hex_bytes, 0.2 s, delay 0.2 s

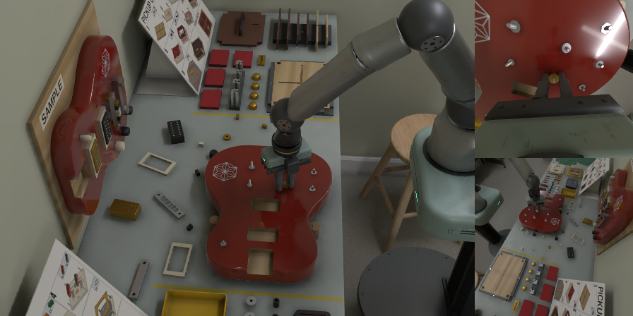R 95 1136 1051, 0 100 0, 94 0 35, 19. Base. Camera 1207, -1 70 71, 100 2 0

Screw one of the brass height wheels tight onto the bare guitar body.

7FF7FF8007F581DD4FFEF800800800
